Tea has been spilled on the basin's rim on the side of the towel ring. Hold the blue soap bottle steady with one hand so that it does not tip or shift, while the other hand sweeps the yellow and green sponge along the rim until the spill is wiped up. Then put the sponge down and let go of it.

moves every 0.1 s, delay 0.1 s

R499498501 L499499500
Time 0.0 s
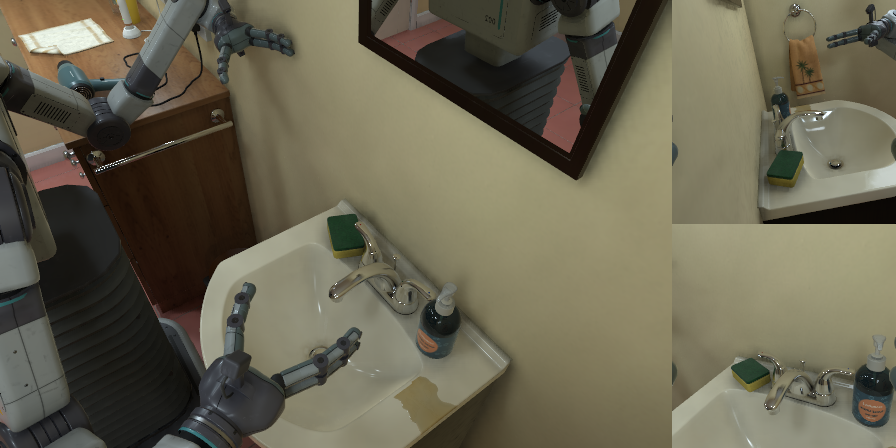C546 R487625330548507587587503452126t500425646i512574647m488574647e393677314 L461617478549507413414521453126t500575645i512426647m488426646e358667498

R500499511498502503500
R503499528496506509500 L499499501
R507501542493508512500
R510502547491508513500
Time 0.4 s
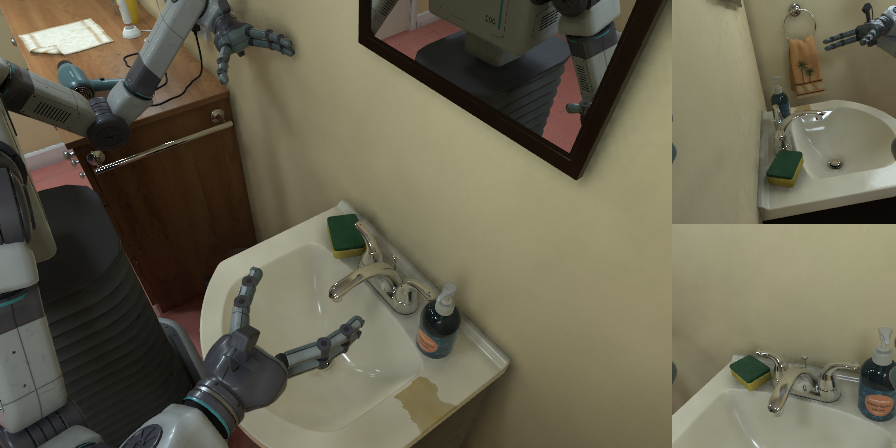C546 R489626337552515584584509447126t500425646i512574647m488574647e392677314 L461617477549507413414521453126t500575645i512426647m488425646e358667498

R513504547491507513500 Lm500495498
R515506549490506512500
R516509549489505511500e528485481
R517511548488504510500e535483483
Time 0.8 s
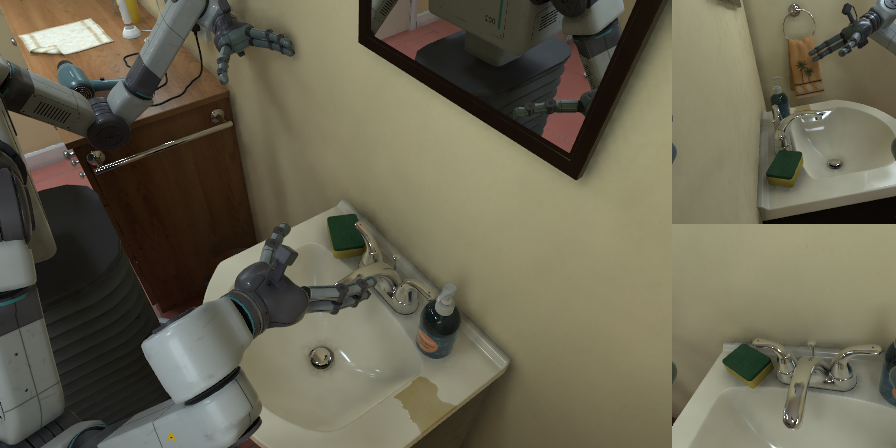C546 R495628355555534577577515438126t500425646i512574647m488574647e395673307 L461617478549507413414521453126t500575645i512426647m488425646e358667498

R516513547489504509500
R515515546489505508500
R512517544489506508500
R509518542489506507500
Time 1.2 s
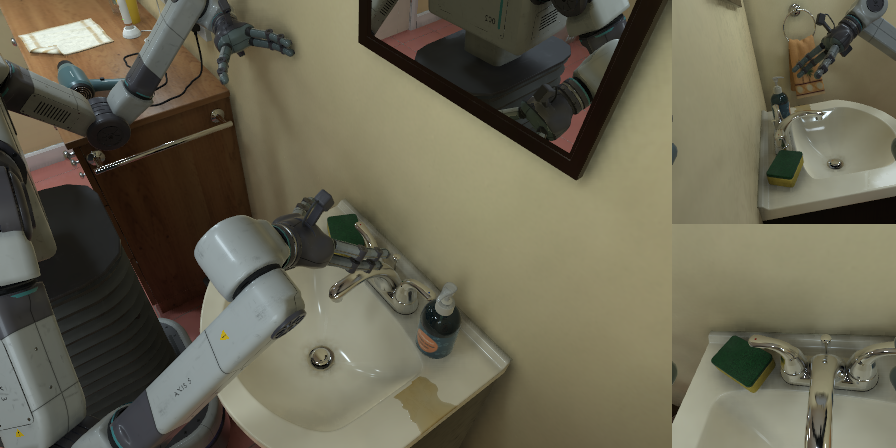C546 R503636378553555564570515430126t500425646i512574647m488574647e410665300 L461617478549507413414521453126t500575645i512426647m488426647e358667498

R505518539490507506500 Lm500495498
R501518535492509505500e535484505
R497519532493510504500e531489512
R494519530493511503500e529492515
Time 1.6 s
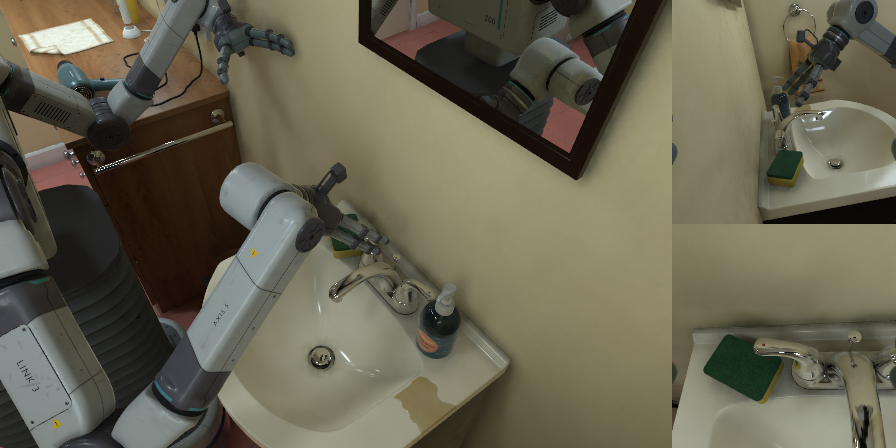C546 R506645394554568550559511420126t500425646i512574647m488574647e427656299 L461617478549507413414521453126t500575645i512426647m488426647e358667498

R491518528494512503500e526496520 Lm500496497
R488519526494514503500e523503526
R485518524495515502500e518508531
R482518523496516501500e516509532 Lm500495498
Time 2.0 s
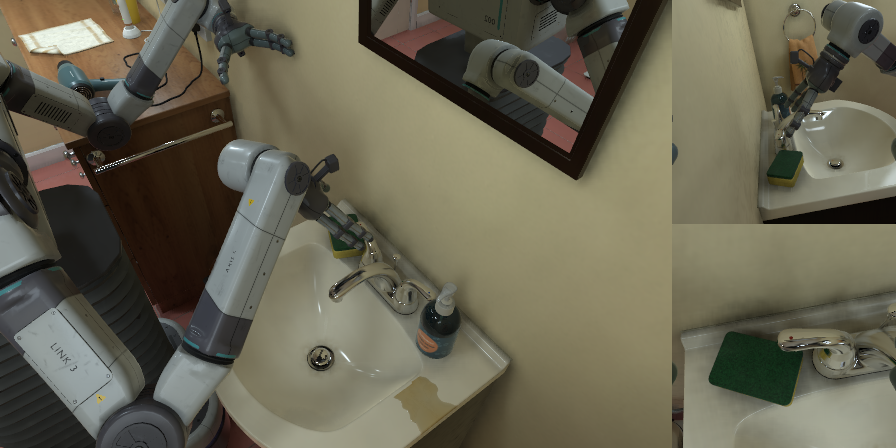C546 R503655405559574532542505410126t500425646i512574647m488574647e438655307 L461617478549507413414521453126t500575645i512426647m488426646e358667498

R478517522496517501500e519503531
R478516519496518501500e521498529
R483511514497514500500e516497523
Re507499512
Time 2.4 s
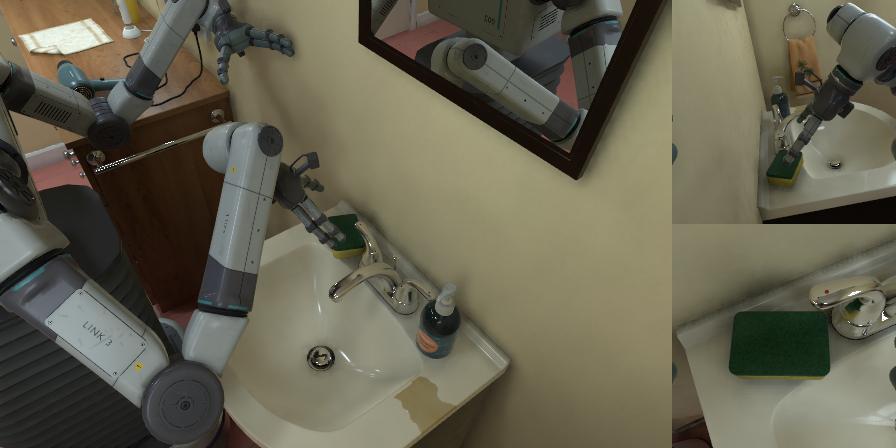C546 R495662414563576512518500402126t500425646i512574647m488574647e446656319 L461617478549507413414521453126t500575645i512426647m488426646e358667498

R497500501
Lm500495498
hold
hold
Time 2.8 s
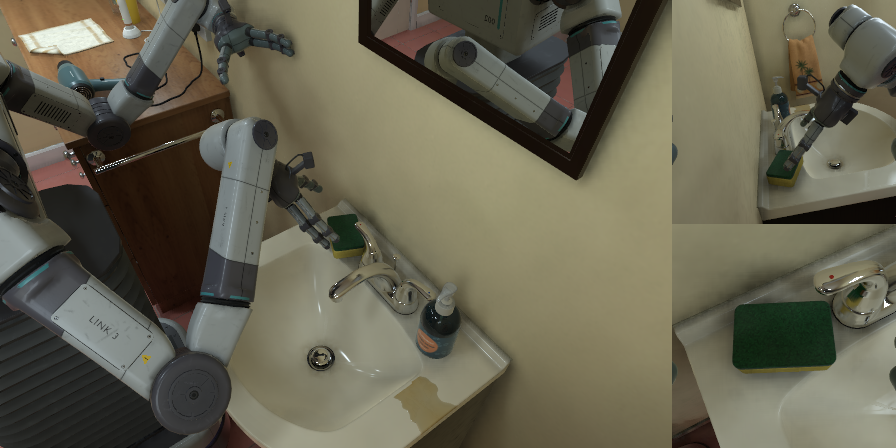C546 R494663414564576510516500401126t500425646i512574647m488574647e448656322 L461617478549507413414521453126t500575645i512426647m488426646e358667498

R499498500 Lm500495499
R498497500
hold
hold
R500501501
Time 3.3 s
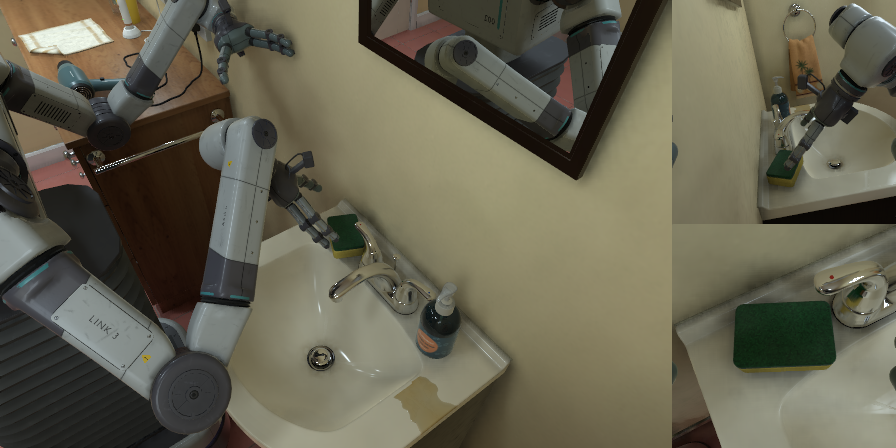C546 R493663414564577510516500401126t500425646i512574647m488574647e448656322 L461617478549507413414521453126t500575645i512426647m488426647e358667498

R508514503t500506500i500494500m500494500e504493495
R515527504t500512500i500489500m500489500e508486490 Lm500496497
R517531503i500489500m500489500e509483489
R515527502t500510499i500489499m500489499e508485492
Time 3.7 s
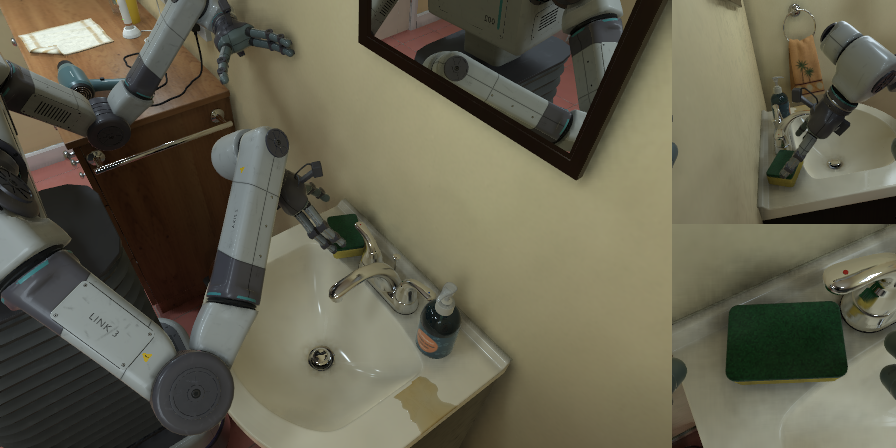C546 R497669415564577510516499401120t500431646i512568647m488568647e449653320 L461617478549507413414521453126t500575645i512426647m488426647e358667498

R511521502t500507500i500489500m500489500e505491496
R507515502t500506500i500489500m500489500
R503507501t500505500i500495500m500495500 Lm500495498
Rt500506500i500496500m500496500
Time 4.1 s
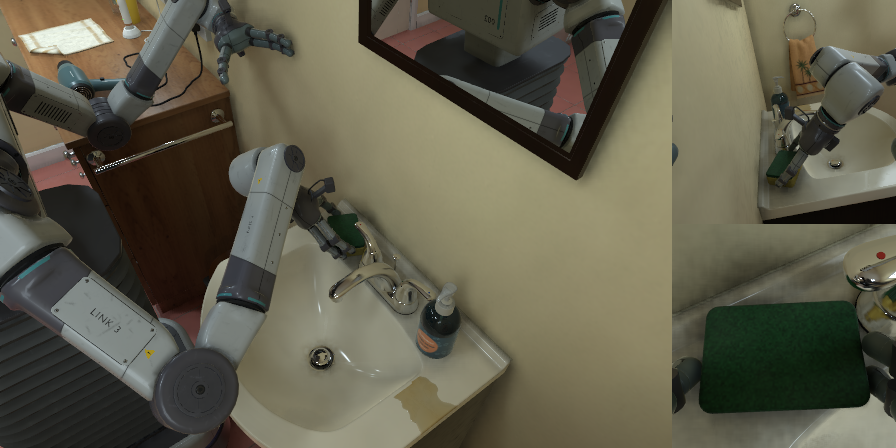C546 R503680416564577510516499401094t500442646i512553647m488553647e451649318 L461617478549507413414521453126t500575645i512426647m488426646e358667498

Rt500506500i500500499m500500499 Lm500495498
Rt500501500i500495500m500495500
Rt500506501i500491500m500490500
Rt500510500i500487500m500487500
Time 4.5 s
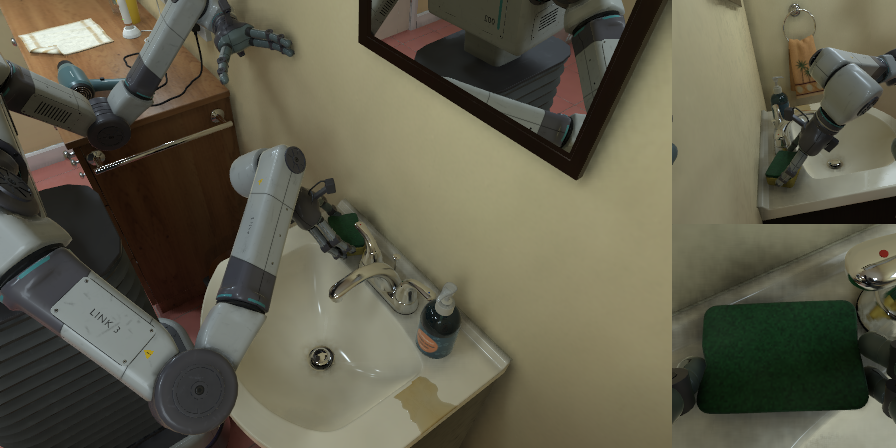C546 R503680416564577510516500401089t500445646i512551646m488552646e451649318 L461617478549507413414521453126t500575645i512426647m488426646e358667498

Rt500511500i500488500m500488500
Rt500510500i500490500m500490500
Rt500506500i500494500
Rt500504500m500494500
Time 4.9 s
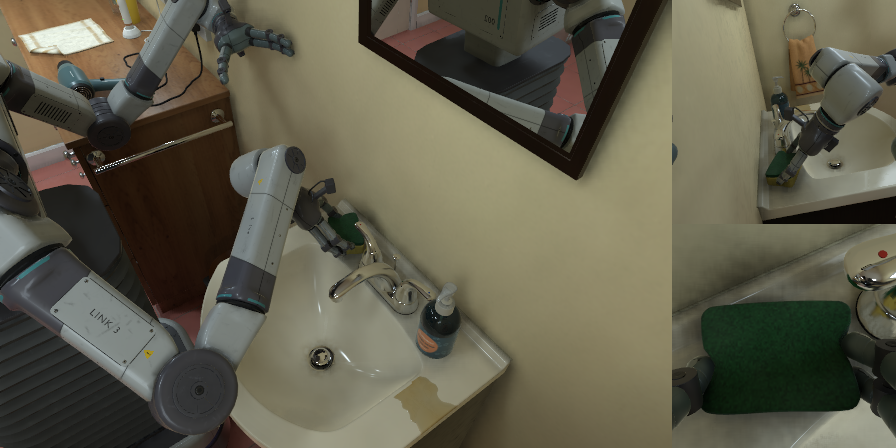C546 R503680416564577510516500401074t500451646i512542647m488543647e451649318 L461617478549507413414521453126t500575645i512426647m488426646e358667498

Lm500495499
Rt500503500
R497497501501500501500t500502500i500497500m500496500
R490488503503500504500
R482477506505499507500t500502500i500498500m500497500
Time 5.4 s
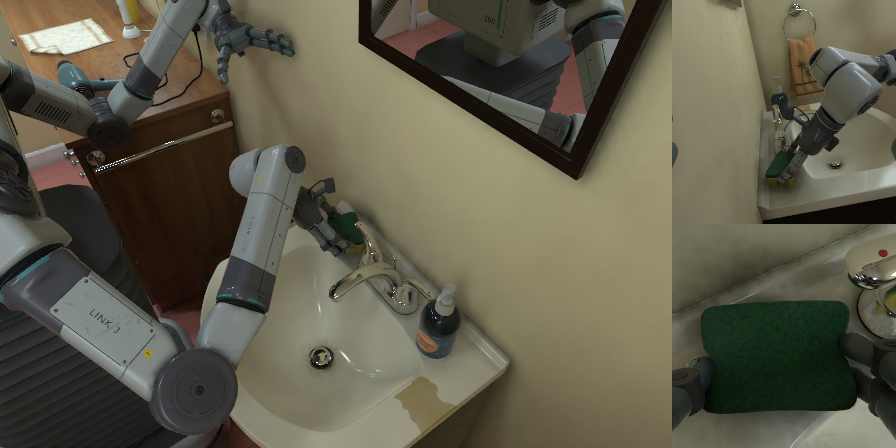C546 R502679416562577511516501401074t500450646i512541647m488542647e451649318 L461617478549507413414521453126t500575645i512426647m488426647e358667498

R476466507507498509500t500502500
R473459506509498511500 Lm500495497
R473456501509497513500t500502500
R475455494508497513500t500502500i500499500e503495499
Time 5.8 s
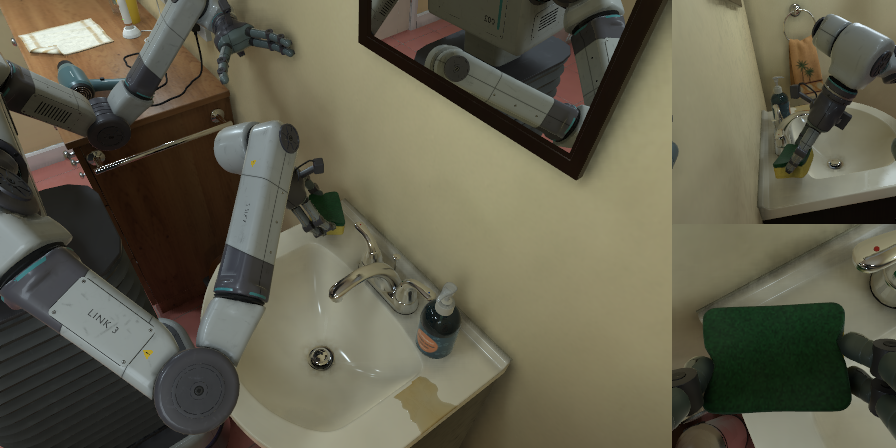C546 R492665419551583522517515403075t500450645i512541647m488543647e453647318 L461617478549507413414521453126t500575645i512426647m488426647e358667498

R481456484506496512500e501492492 Lm500495497
R488460475504496510500e499488484
R497466464502496508500e495482473
R504475458500496505500e489480465
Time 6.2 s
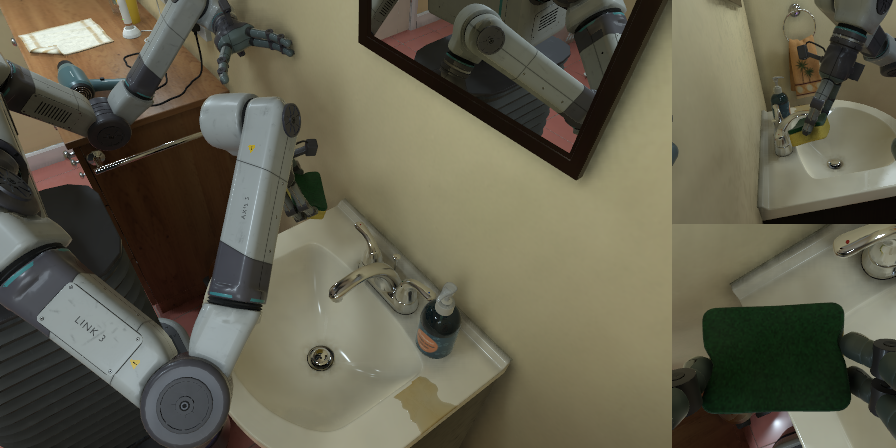C546 R485648412536588531520526405076t500449645i512541647m488543647e453643313 L461617478549507413414521453126t500575645i512426647m488426646e358667498

R509483456498496502500e484480463
R511490459497496500500e482484468
R513494462497497499500e481490474
R513497465497498498500e482499482
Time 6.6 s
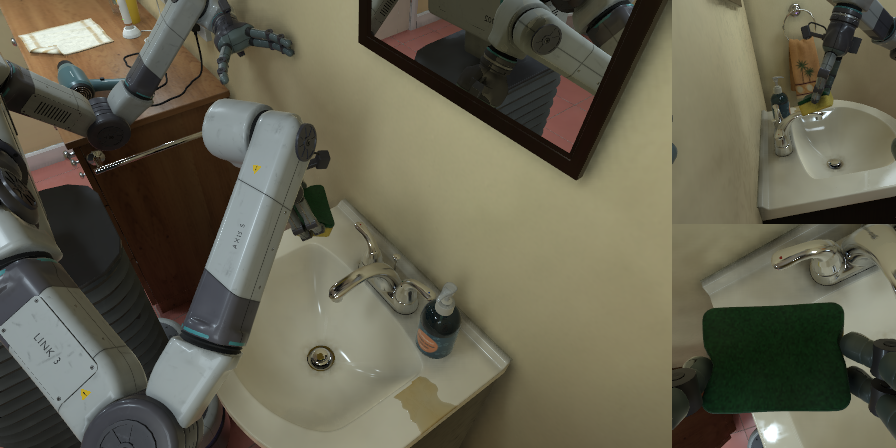C546 R489642393531590531525524406076t500449645i512541647m488543647e446635298 L461617478549507413414521453126t500575645i512426647m488426646e358667498

R514500463496498497500e480508486
R514503461495497497500e479514490
R517505458495497496500 Lm500495499
R518507456495497495500
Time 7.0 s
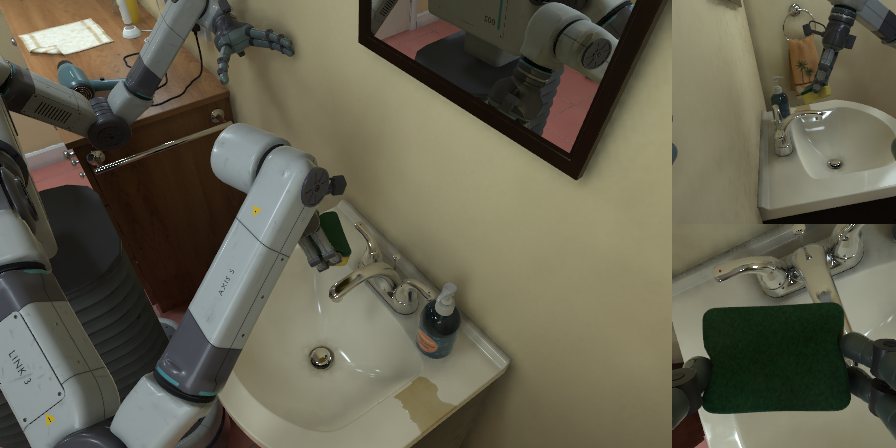C546 R495643376534590528529518406076t500449645i512541647m488543647e436638292 L461617478549507413414521453126t500575645i512426647m488426646e358667498

R519510455496497494500
R519513454496497494500
R518515454495498493500 Lm500496498
R518517455496498493500
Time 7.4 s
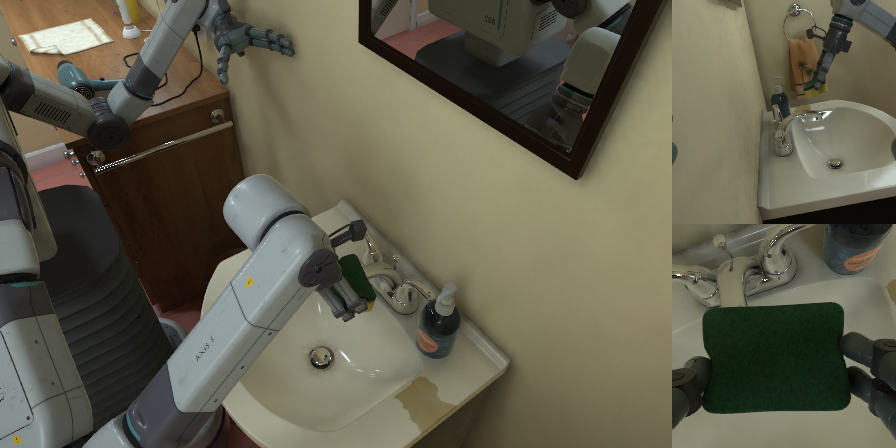C546 R504648356540588525535511407076t500449645i512541647m488543647e424647289 L461617478549507413414521453126t500575645i512426647m488426647e358667498

R517520456497497493500
R516522456497497493500e472516502
R514525457498497492500 Lm500496497
R512527458499496492500
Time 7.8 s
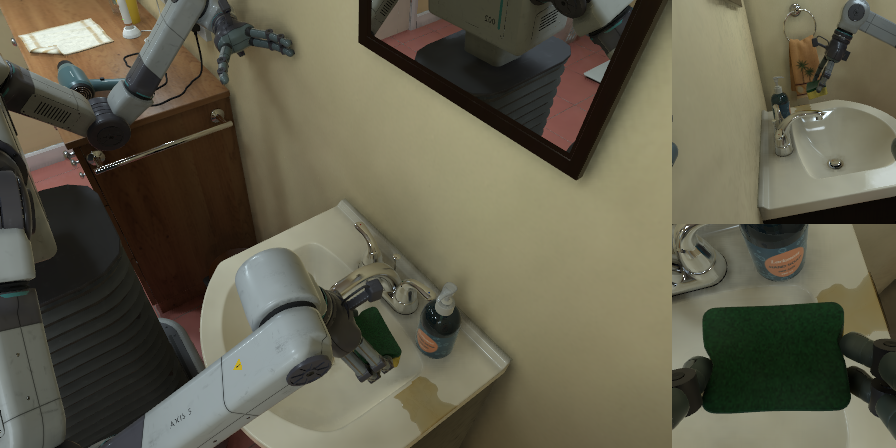C546 R511657337547585523540503408076t500449645i512541647m488543647e411653289 L461617478549507413414521453126t500575645i512426647m488426647e358667498

R509530460500496493500
R506532463501497493500
R501532469503497494500
R498530475503497494500e478515512
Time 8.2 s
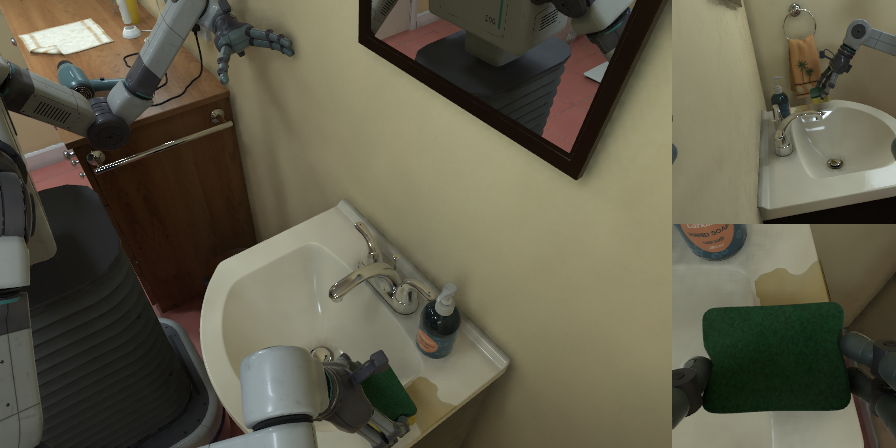C546 R515671320554580527545499411076t500449645i512541647m488543647e398659291 L461617478549507413414521453126t500575645i512426647m488426646e358667498

R498522486502498496500e487512510 Lm500495499
R499513496
R499504501 Lm500496499
R499501501
